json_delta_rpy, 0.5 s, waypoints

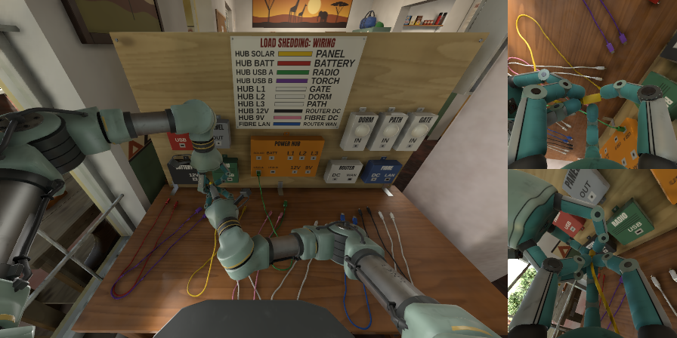R 519 131 226, 91 41 -3, 4 -17 -98, 1, tips 0 -10 144, 7 4 143, -6 3 143. L 544 146 221, 2 2 -100, 65 76 3, 26, tips 0 21 133, 18 -10 132, -18 -10 132. Base. Head 0 36. Camera 114 1 608, 81 0 -59, 0 -100 0

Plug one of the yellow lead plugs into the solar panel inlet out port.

{"right": {"position": {"x": 13.6, "y": 1.6, "z": 7.5}, "rotation": {"roll": 0.0, "pitch": -0.7, "yaw": -3.8}, "thumb": {"thumb_x": 0.0, "thumb_y": 10.1, "thumb_z": -5.2}, "index": {"index_x": -14.3, "index_y": -7.7, "index_z": -9.2}, "middle": {"middle_x": 13.2, "middle_y": -7.7, "middle_z": -9.0}}, "left": {"position": {"x": 24.3, "y": 65.6, "z": 95.1}, "rotation": {"roll": -0.1, "pitch": 0.4, "yaw": -9.7}, "thumb": {"thumb_x": 0.0, "thumb_y": -0.1, "thumb_z": 0.0}, "index": {"index_x": 0.2, "index_y": 0.0, "index_z": -0.4}, "middle": {"middle_x": -0.1, "middle_y": -0.2, "middle_z": 0.1}}}
